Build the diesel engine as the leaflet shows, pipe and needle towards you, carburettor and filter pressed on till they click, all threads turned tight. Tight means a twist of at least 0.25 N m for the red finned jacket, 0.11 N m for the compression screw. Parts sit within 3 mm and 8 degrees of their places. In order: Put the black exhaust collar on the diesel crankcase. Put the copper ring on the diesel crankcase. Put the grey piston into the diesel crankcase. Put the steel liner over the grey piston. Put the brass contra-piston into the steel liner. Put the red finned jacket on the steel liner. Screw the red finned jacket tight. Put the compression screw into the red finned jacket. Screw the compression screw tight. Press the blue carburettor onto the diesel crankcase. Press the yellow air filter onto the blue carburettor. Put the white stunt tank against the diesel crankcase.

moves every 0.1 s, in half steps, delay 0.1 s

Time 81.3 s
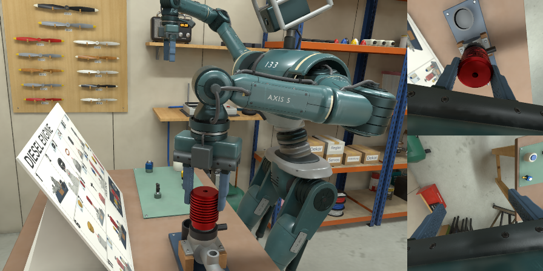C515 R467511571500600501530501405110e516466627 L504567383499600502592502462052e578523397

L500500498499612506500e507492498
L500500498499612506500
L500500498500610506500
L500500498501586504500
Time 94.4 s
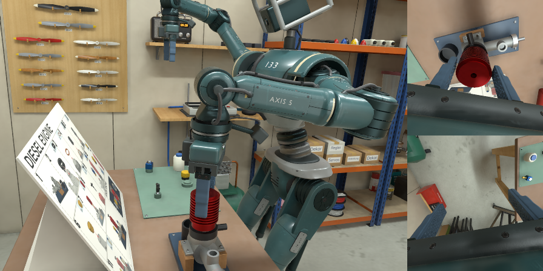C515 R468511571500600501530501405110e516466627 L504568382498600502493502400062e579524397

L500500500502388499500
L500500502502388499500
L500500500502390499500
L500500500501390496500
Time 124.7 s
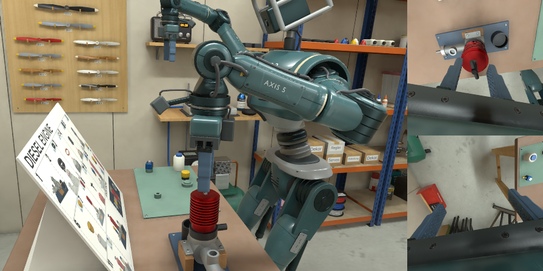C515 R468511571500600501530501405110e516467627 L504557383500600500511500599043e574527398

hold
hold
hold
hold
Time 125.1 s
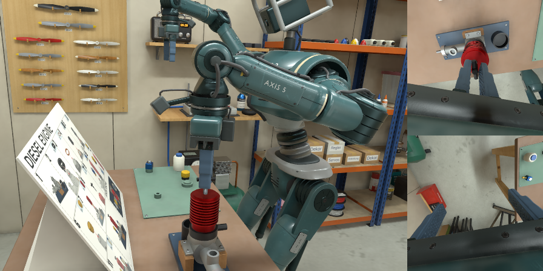C515 R467511571500600501530501405110e516467627 L504557383500600500511500599011e574527398

L500500502500504500500
L500500502500538500500
L500500502500580500497
L500500502500604500500
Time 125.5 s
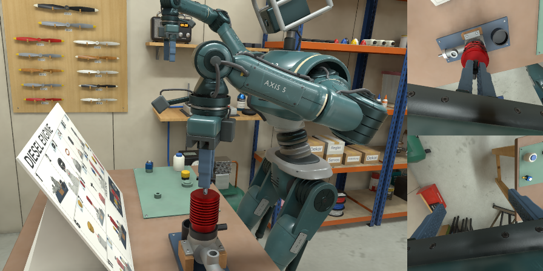C515 R468511571500600501530501405110e516467627 L504557383500600500530500595009e574527398

L500500500500612500500
L500500500500612500500e502490499
L500500500500612500500
L500500500502612500500
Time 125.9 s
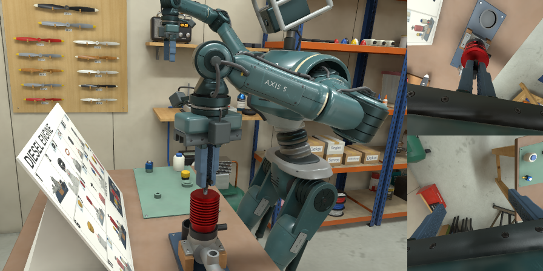C515 R468511571500600501530501405110e516467627 L505557383500600500590500543009e575526397

L500500500500612498500
L500500500500612500500
L498500500500612500500
L498500500500612500500
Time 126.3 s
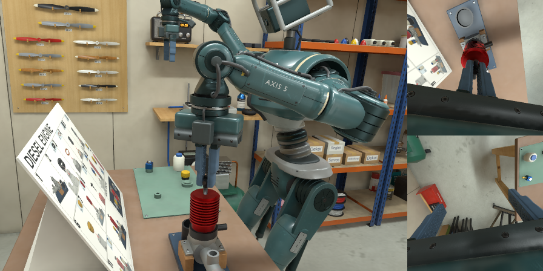C515 R468511571500600501530501405110e516467627 L505557383500600500592500462009e575526397

L498500500500612498500
L498500501500612498500
L498500501502612500500e504492499
L498500501502612500500
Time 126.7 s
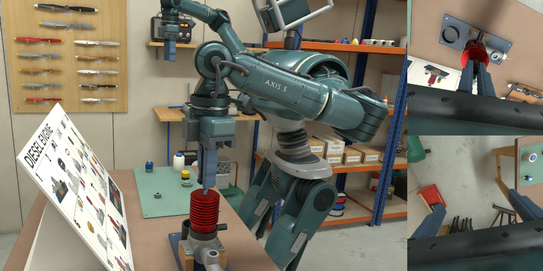C515 R468511571500600501530501405110e516467627 L505557383500600500534500406009e575526397

L498500501500612500500
L498500501500612500500
L498500501500612500500
L498500501500610500500
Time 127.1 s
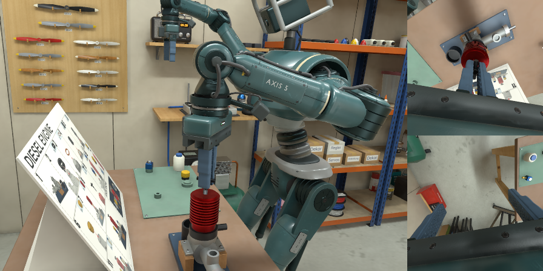C515 R468511571500600501530501405110e516467627 L505557383500600500453500412009e575525397

L498500501500612500500
L500500502500612498500
L499500504500612498500e498494500
L499500504502612500500
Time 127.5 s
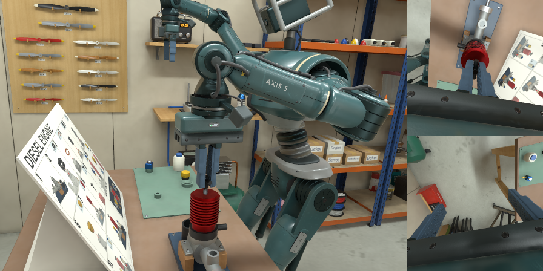C515 R468511571500600501530501405110e516467627 L505557383500600500403500476009e575525397

L499500504502612500500
L499500504500612498500
L500500502500612498500
L500500502502608499500
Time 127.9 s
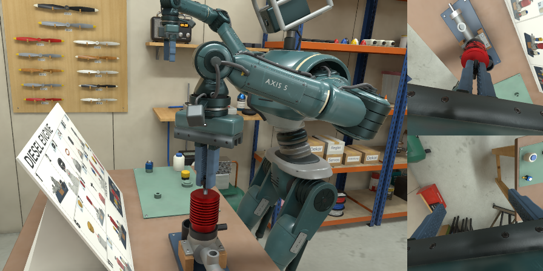C515 R468511571500600501530501405110e516467627 L504557383500600499417500555009e575524397

L500500502502600500500
L500500502502566500500e504492499
L500500502500526498500
hold
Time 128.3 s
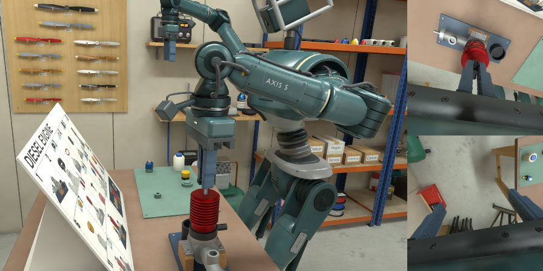C515 R468511571500600501530501405110e516467627 L504557383500600500462500593009e575524397

L500500502500500500500
hold
L500500502500500500534
hold
hold
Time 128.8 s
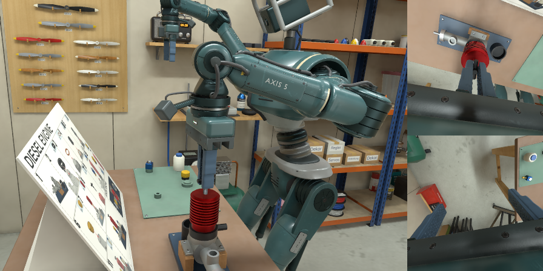C515 R468511571500600501530501405110e516467627 L504557383500600500463500593014e575523397

hold
hold
hold
L502500500500496500500
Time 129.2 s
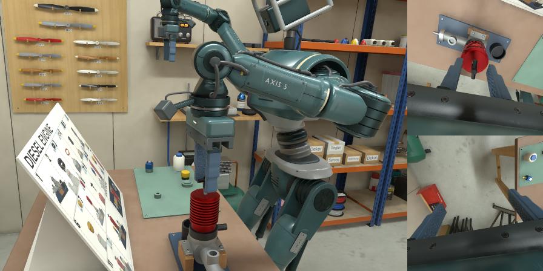C515 R468511571500600501530501405110e516467627 L504557383500600500463500593043e575523397

L502500500500462500500
L500500500500418500500
L498500500500396500500
L500500500500390500500
